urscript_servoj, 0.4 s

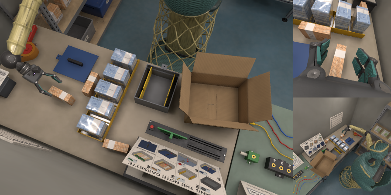R joints 77 60 92 66 134 73 -90, 839 -482 159, 7 71 -70, 99 -10 0, 76. Torso joints 792. Base. Camera 1053 153 1207, -31 -14 -94, -37 93 -2
servoj([1.3368, 1.0532, 1.5983, 1.1551, 2.3462, 1.2794, -1.5742])
rq_move(83)
set_torso([0.792])
set_base([0.000, 0.000, 0.0000])

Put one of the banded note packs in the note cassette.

servoj([1.3031, 1.0264, 1.5928, 1.0972, 2.3556, 1.2852, -1.6405])
